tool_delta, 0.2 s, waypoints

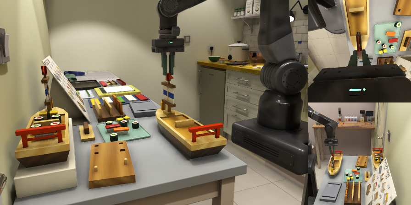R 49 118 920, -1 100 0, -94 0 -33, 14. Base. Camera 337, -1 25 97, 100 3 0

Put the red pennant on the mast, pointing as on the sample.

R500500501500500500486 B500500500
